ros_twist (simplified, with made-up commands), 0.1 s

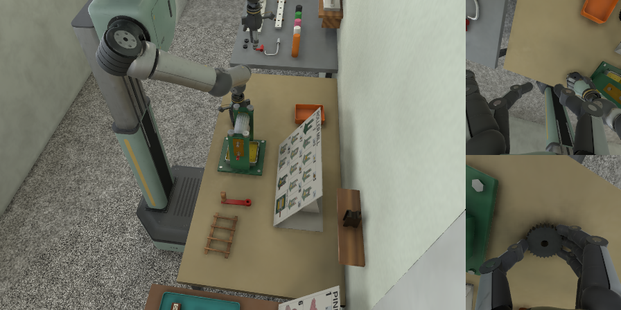R 348 141 21, 1 0 -100, -49 87 -1, 53, tips 0 -34 144, 23 29 146, 0 37 147, -23 29 146. L 391 366 324, 0 -1 -100, 32 -95 1, 34, tips 0 27 145, 23 -103 129, 0 -25 147, -23 -101 131. Base. Camera 563 -1037 1277, -13 61 -78, 99 16 -5

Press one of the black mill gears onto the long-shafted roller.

right_twist: {linear: {x: 0.001, y: -0.002, z: 0.176}, angular: {x: 0.00, y: 0.00, z: 0.00}}
right_gripper: {position: 0.038}
right_thumb: {thumb_x: 0.000, thumb_y: 0.000, thumb_z: 0.000}
right_index: {index_x: 0.000, index_y: 0.000, index_z: 0.000}
right_middle: {middle_x: 0.000, middle_y: 0.000, middle_z: 0.000}
right_ring: {ring_x: 0.000, ring_y: 0.000, ring_z: 0.000}
left_twist: {linear: {x: 0.000, y: 0.000, z: 0.000}, angular: {x: 0.00, y: 0.00, z: 0.00}}
left_gripper: {position: 0.034}
left_thumb: {thumb_x: 0.000, thumb_y: 0.000, thumb_z: 0.000}
left_index: {index_x: 0.000, index_y: 0.000, index_z: 0.000}
left_middle: {middle_x: 0.000, middle_y: 0.000, middle_z: 0.000}
left_ring: {ring_x: 0.000, ring_y: 0.000, ring_z: 0.000}
cmd_vel: {linear: {x: 0.000, y: 0.000}, angular: {z: 0.00}}
